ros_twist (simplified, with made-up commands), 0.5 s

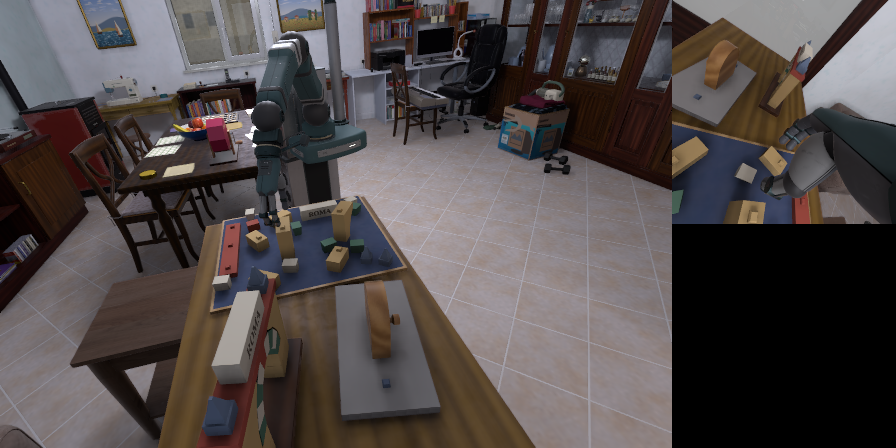R 609 -391 191, -1 9 -100, 74 -67 -7, 56, tips 15 11 124, 21 82 125, 4 83 125. Base. Camera 1312 -587 589, -76 38 -53, 49 87 -9

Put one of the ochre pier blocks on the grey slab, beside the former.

twist: {linear: {x: 0.027, y: -0.079, z: -0.073}, angular: {x: 0.00, y: -0.10, z: -0.17}}
gripper: {position: 0.056}
thumb: {thumb_x: 0.000, thumb_y: 0.000, thumb_z: 0.000}
index: {index_x: 0.000, index_y: 0.000, index_z: 0.000}
middle: {middle_x: 0.000, middle_y: 0.000, middle_z: 0.000}
cmd_vel: {linear: {x: 0.000, y: 0.000}, angular: {z: 0.000}}
